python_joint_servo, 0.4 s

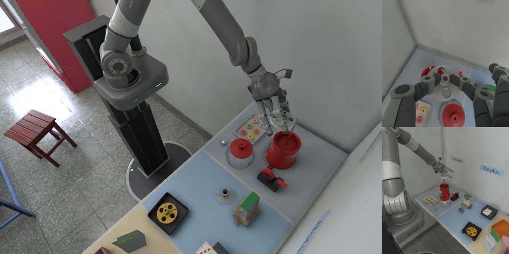R joints -64 31 -38 114 51 2 58, 654 303 360, 66 14 -74, 28 -96 7, 15, tips 0 -21 175, 30 98 175, 0 17 177, -30 95 176. Torso joints 971. Base. Camera 844 -280 1012, -49 37 -79, 70 71 -10
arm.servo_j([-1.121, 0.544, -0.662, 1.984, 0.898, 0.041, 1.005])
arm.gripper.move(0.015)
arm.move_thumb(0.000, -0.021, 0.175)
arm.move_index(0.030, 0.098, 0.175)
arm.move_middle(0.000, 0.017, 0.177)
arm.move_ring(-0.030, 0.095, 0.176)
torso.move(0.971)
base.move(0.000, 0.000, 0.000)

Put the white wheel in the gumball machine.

arm.servo_j([-0.828, 0.561, -0.348, 1.826, 0.832, 0.087, 0.801])
arm.gripper.move(0.000)
arm.move_thumb(0.000, -0.009, 0.171)
arm.move_index(0.030, 0.094, 0.177)
arm.move_middle(0.000, -0.002, 0.169)
arm.move_ring(-0.030, 0.095, 0.177)
